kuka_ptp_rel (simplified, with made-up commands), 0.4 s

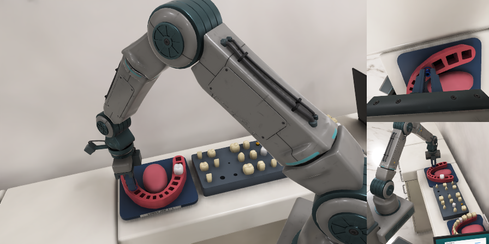R joints -5 42 -4 97 3 41 -40, 604 18 65, 0 0 -100, 64 -77 1, 11. Torso joints 530. Base. Camera 77 379 627, 54 -66 -52, -81 -58 -11

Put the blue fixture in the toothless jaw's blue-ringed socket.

PTP_REL {A1 -7.80, A2 1.00, A3 -11.24, A4 0.23, A5 12.41, A6 0.84, A7 36.35}
GRIP(0.0)
SET_torso({t1 1.0})
